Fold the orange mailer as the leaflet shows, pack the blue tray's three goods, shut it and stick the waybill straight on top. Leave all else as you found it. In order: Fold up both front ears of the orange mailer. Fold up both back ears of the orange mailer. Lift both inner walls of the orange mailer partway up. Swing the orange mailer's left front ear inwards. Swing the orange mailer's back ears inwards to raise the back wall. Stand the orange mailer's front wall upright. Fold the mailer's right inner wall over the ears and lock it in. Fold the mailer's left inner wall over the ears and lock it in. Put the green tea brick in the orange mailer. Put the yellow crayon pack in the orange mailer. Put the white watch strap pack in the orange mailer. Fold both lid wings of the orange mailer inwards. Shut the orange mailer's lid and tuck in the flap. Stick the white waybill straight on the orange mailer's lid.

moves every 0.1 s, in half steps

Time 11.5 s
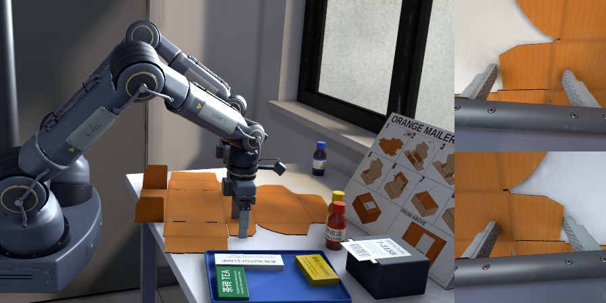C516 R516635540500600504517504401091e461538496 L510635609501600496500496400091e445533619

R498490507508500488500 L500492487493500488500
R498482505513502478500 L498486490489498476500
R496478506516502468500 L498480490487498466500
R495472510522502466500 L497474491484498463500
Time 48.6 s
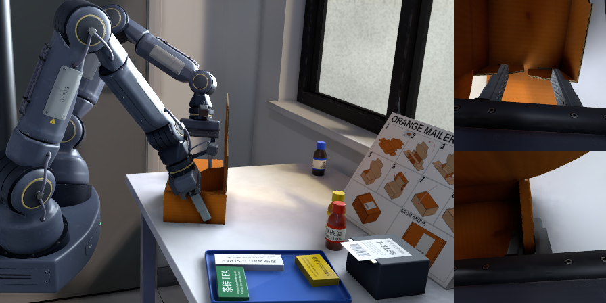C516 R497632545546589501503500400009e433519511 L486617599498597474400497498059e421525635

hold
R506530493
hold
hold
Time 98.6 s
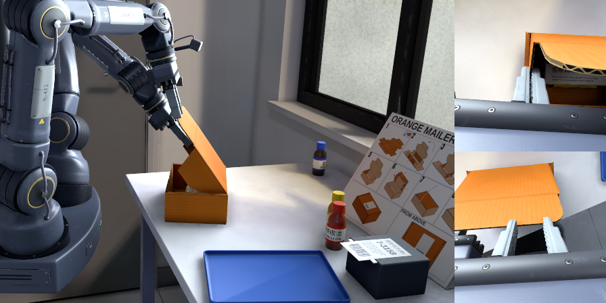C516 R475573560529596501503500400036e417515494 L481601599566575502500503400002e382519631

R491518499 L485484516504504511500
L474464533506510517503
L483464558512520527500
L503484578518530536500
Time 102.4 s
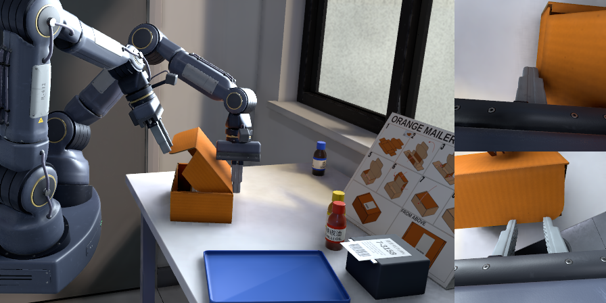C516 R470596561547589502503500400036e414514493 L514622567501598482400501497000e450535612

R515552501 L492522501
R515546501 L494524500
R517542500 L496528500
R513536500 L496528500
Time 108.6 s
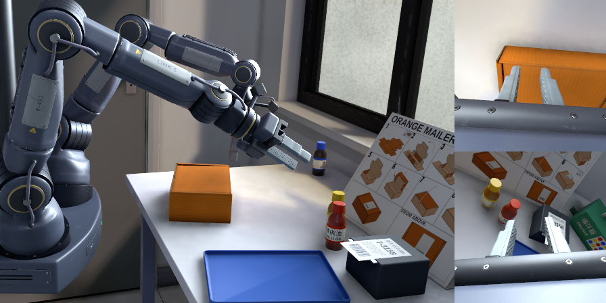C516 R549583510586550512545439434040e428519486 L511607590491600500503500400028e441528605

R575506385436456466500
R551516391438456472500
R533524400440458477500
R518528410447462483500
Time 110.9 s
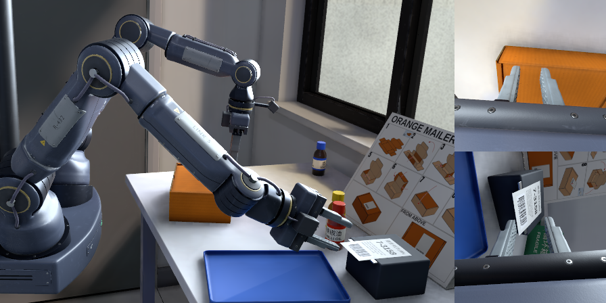C516 R563608478587542526541409512040e453534479 L511607590491600500503500400028e441528605

R531542510500502500490
R532522512500500500500
R529508510
R517500506
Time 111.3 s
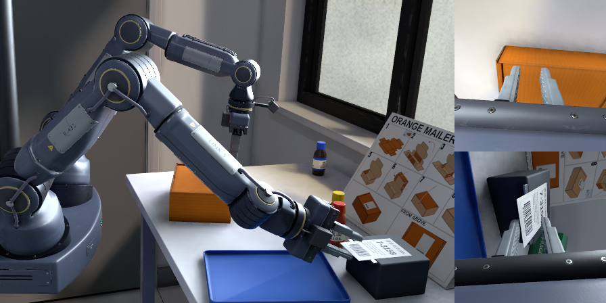C516 R571614480587542526541409512030e460540480 L511607590491600500503500400028e441528605

hold
hold
R498498501500500500470
hold
hold
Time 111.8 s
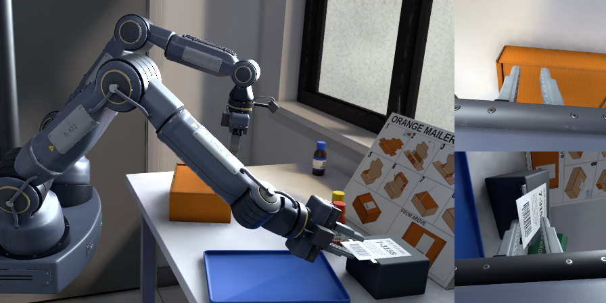C516 R571614480587542526541409512020e460540480 L511607590491600500503500400028e441528605

hold
hold
hold
R496500501500500500500
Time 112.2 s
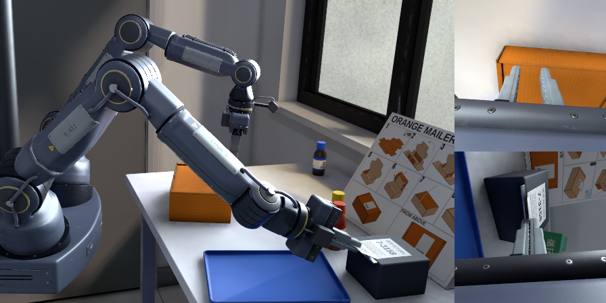C516 R571614480587542526540409512000e460540480 L511607590491600500503500400028e441528605

hold
R496498501
R498486501
R498470501
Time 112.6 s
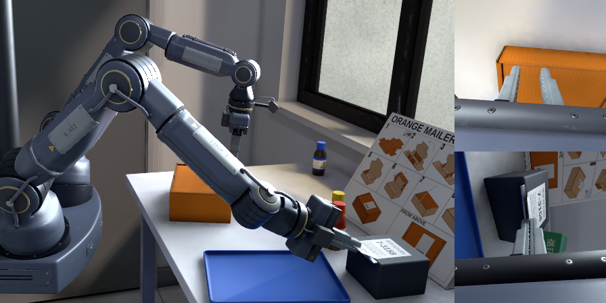C516 R571614480587542526540409512000e460540480 L511607590491600500503500400028e441528605

R498452501
R496448501
R492440501
R489432498
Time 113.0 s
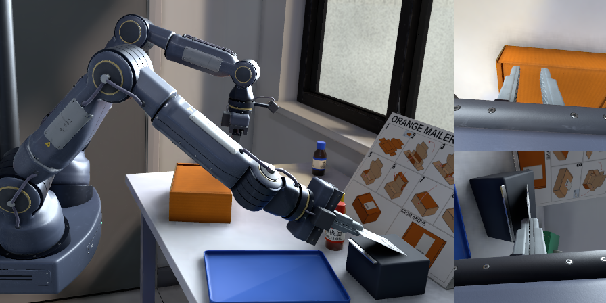C516 R571604480587542526540409512000e456536481 L511607590491600500503500400028e441528605

R487428499
R487434499
R491456499
hold
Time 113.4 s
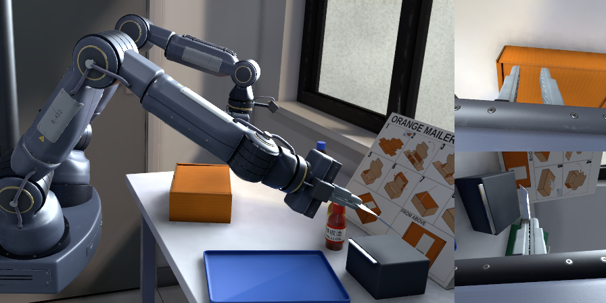C516 R568591479587542525540409512000e450531482 L510607590491600500503500400028e441528605

hold
hold
R471478530500490500500
R443456560500478500500
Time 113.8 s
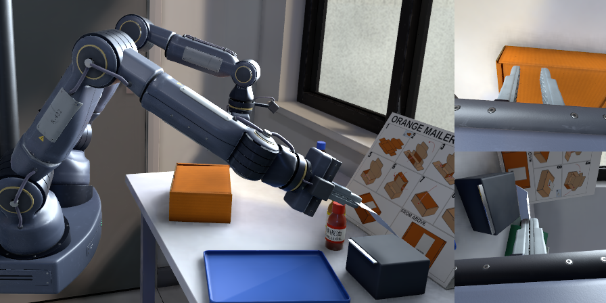C516 R567590481586542528540409513000e448530482 L511607590491600500503500400028e441528605

R429446573500474500500
R429454573500476500500
R427460578500480500500
R425466579500486500500
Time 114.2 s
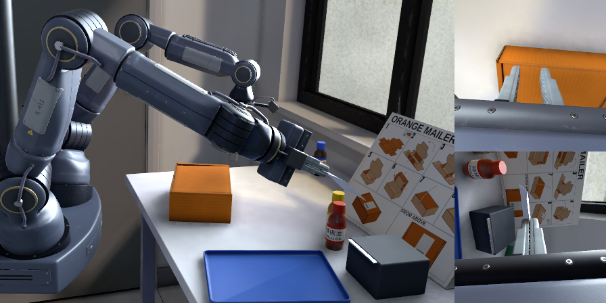C516 R553581496581542541537409519000e435522482 L511607590491600500503500400028e441528605

R427472578500490500500
R425476579500490500500
R424478582500490500500
R424482582500490500500
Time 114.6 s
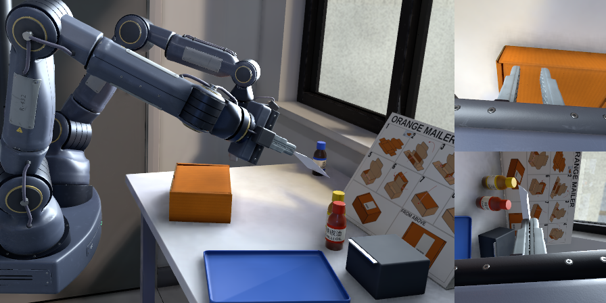C516 R538576512578542547536409522000e421518480 L511607590491600500503500400028e441528605

R425488579
R424494582500500500500
R426502581500510500500
R425510579501516502500
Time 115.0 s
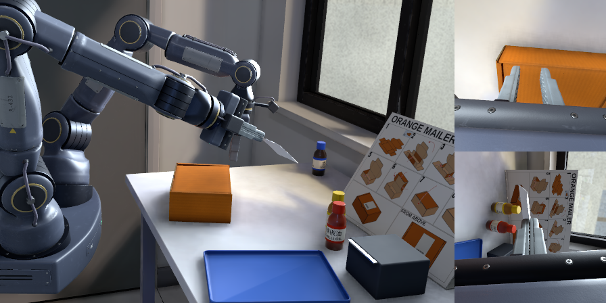C516 R524574527577542548535409522000e410517476 L511607590491600500503500400028e441528605

R428516576501520502500
R428520576500520500500
R428522576499522498500
R429524573500522500500
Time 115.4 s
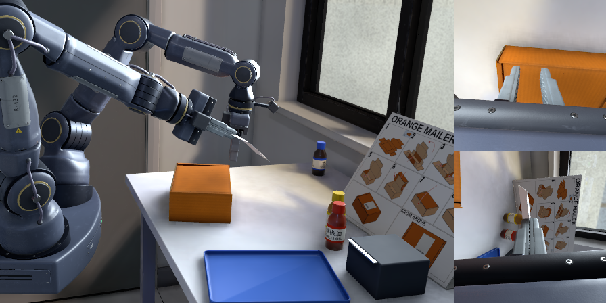C516 R510578543583542537539409517000e408517476 L511607590491600500503500400028e441528605

R431528573500524500500
R432534570500526500500
R434538569500530500500
R435544567500534500500
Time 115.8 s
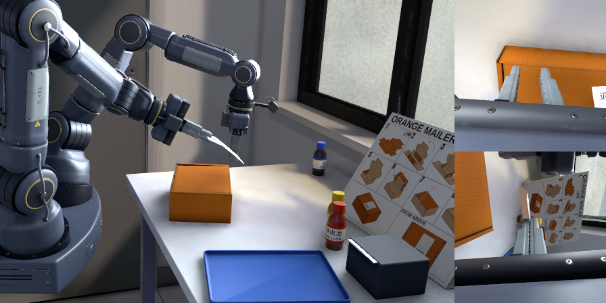C516 R494585559589542519541409508000e416515490 L511607590491600500503500400028e441528605

R444550557500532500500e543504623
R457554544499526498500
R476552522500514500500
R488550509
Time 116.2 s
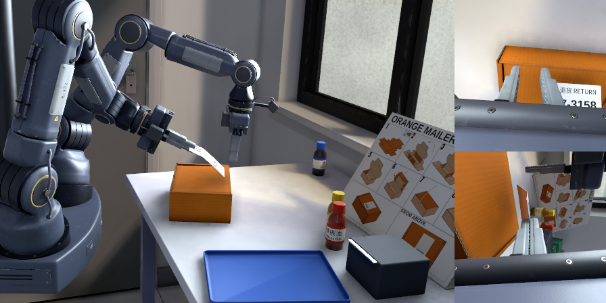C516 R485596569591542503542409501000e423517512 L511607590491600500503500400028e441528605

R494542500
R491534499 L496500495
R487528499 L490504472
R484528497 L480506446
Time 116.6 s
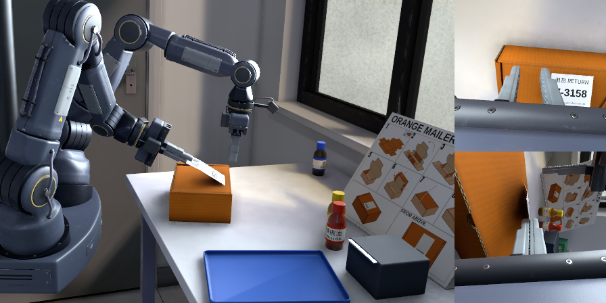C516 R484604569591542503542409501000e425518518 L510607588491600500503500400028e441528604

R484530497 L474508429
R487534499 L473510427
R489532500 L475514433
R491528499 L478520442
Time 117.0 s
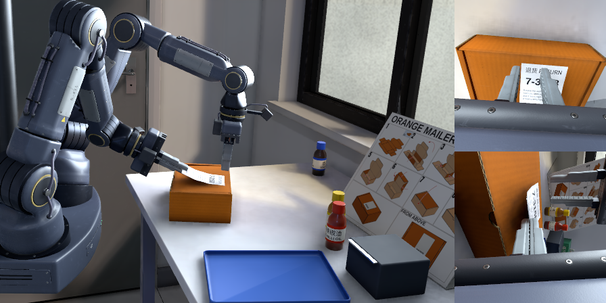C516 R481611569591542503542409501000e426520525 L505609574491600500503501400028e440527599

R493516498 L483528461
L492534484
L497528497
L497520499
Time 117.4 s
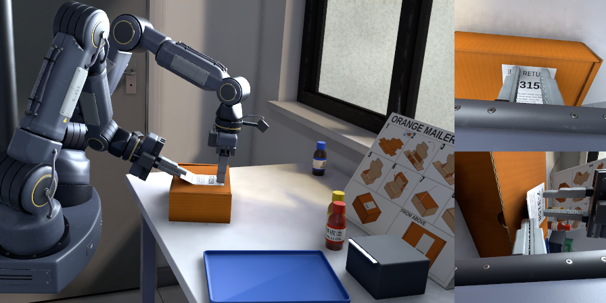C516 R480613569591542503542409501000e427521527 L503615569491600500503500400028e441528596

L497512499
hold
R498500501500500500500
hold
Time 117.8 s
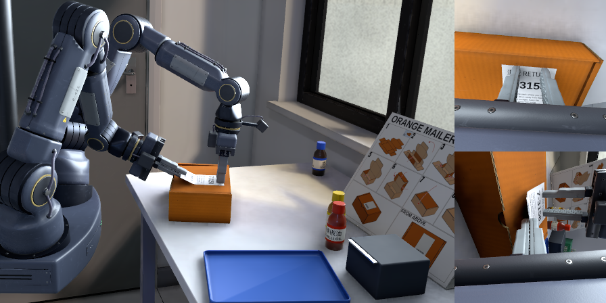C516 R480613569591542503542409501000e427521527 L503615569492600500503500400028e441528596

hold
hold
R497498499500500500512
hold
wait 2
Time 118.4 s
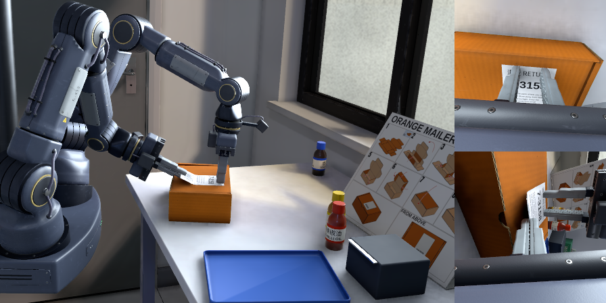C516 R481613569591542503542409501004e427521527 L503615569492600500503500400028e440528596

R497498499
hold
hold
R496492500
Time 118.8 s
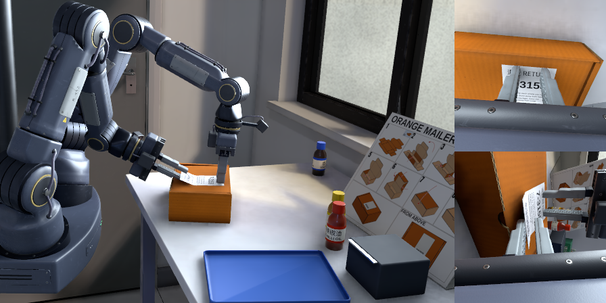C516 R481613569591542503542409501012e427521527 L503615569492600500503500400028e441528596

R494488500
R478488499
R459496498500500500488
R450508497
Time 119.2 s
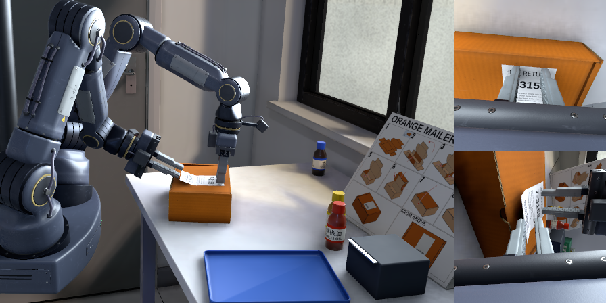C516 R476611569591542503542409501012e425520526 L503615569492600500503500400028e441528596

R456520497
R478534498
R499540498 L496512500
R506528500 L485512499
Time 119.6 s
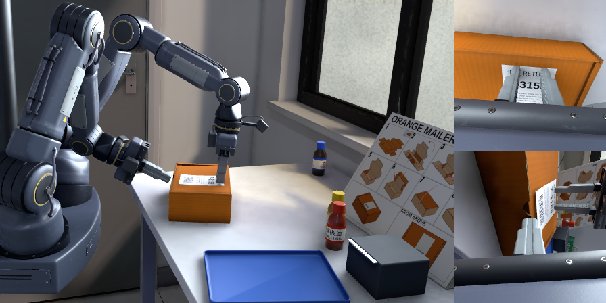C516 R471617568591542503542409502000e424523533 L503615569492600500503500400028e440528596

L472512500
L459514498
L454514498e478486498
R504504499 L454514498501500504500e478488498
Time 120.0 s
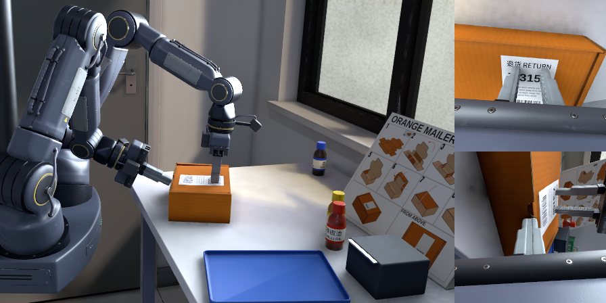C516 R471618568591541503541409501000e425523534 L499616569494600500503500400028e437525597

R504504499 L452514498
L453514500
L453514500
L455514500
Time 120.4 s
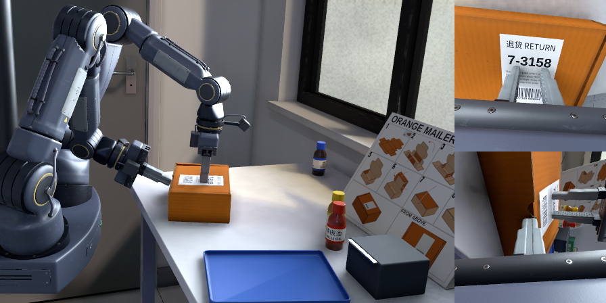C516 R471618568591541503541409501000e425523534 L492616569494600500503500400028e432522598

L452514498
L455514500
L452514498
L453514500
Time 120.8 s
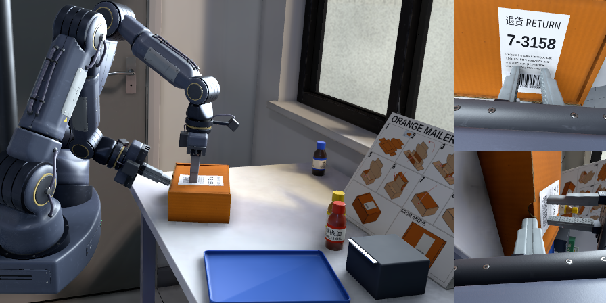C516 R471618568591542503542409501000e424523534 L485616569494600500503500400028e427520600

L455514500
L466512500
hold
hold
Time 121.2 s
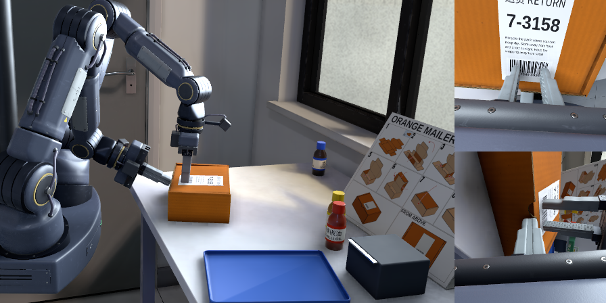C516 R471618568591542503542409502000e425523534 L480616568494600500503500400028e424519601

hold
R478486498501500502510 L491472510502500506503
R454472498501500502523 L491434522501500504513
R448456498500500500500 L498414548
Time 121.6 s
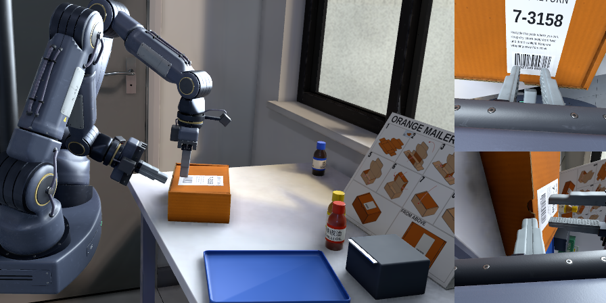C516 R469617568591542503542409501000e422522531 L480613570492600501503501400028e422518604

R461454498500500500540 L500426570498500501522
R471452498500500500527 L503436584
R474452499500500500531 L504436586501500502516
R472450500 L501436583
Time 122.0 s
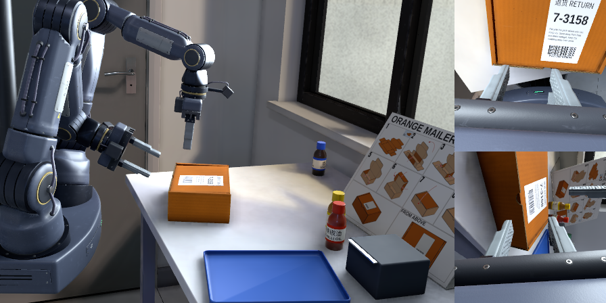C516 R461607568591542503542409501049e417517522 L480598584492600499504500400057e414517613

R474454499 L501442577
R482470498 L500462551
hold
hold
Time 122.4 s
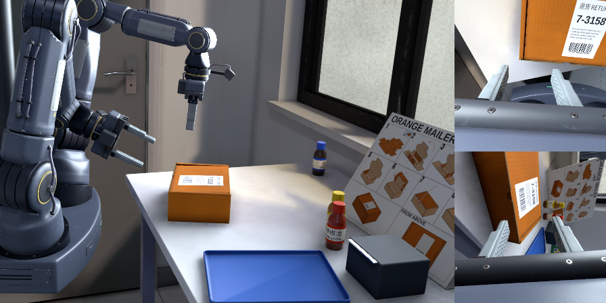C516 R457600568591542503542409501060e414516516 L481588597491600500503500400059e411517617

hold
hold
hold
R499502496 L499500496
hold
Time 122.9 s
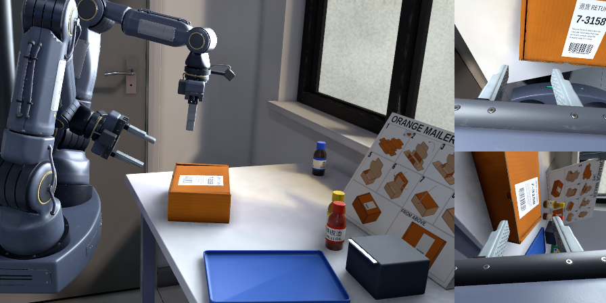C516 R457600568591542503542409501060e414516517 L481588597491600500503500400059e411517617

L499498496
hold
hold
hold
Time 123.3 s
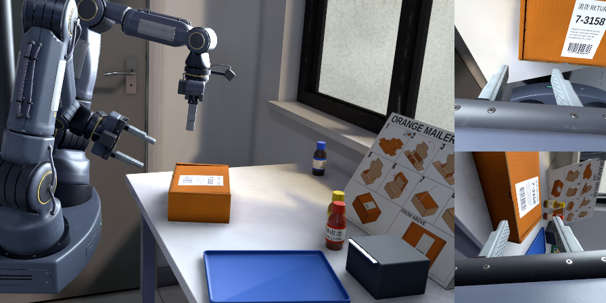C516 R457600568591542503542409502060e414516517 L481588597491600500503500400059e411517617

hold
hold
hold
hold
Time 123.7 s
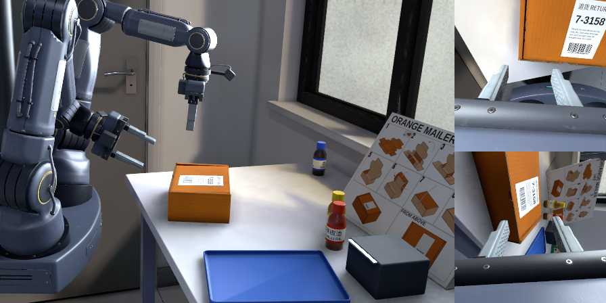C516 R457600568591542503542409501060e414516517 L481588597491600500503500400059e411517617

done
